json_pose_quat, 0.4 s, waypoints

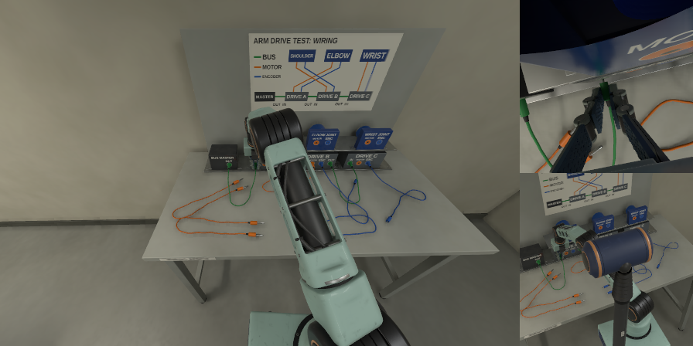R 718 192 62, 30 2 -96, 7 -100 0, 12. Base. Camera 2 139 663, 74 3 -67, 4 -100 0
{"arm": {"position": [0.718, 0.192, 0.062], "rotation": [0.003, -0.988, -0.036, -0.149], "gripper": 0.012}, "base": [0.000, 0.000, 0.000]}

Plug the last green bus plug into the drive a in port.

{"arm": {"position": [0.729, 0.193, 0.062], "rotation": [0.003, -0.987, -0.030, -0.159], "gripper": 0.000}}
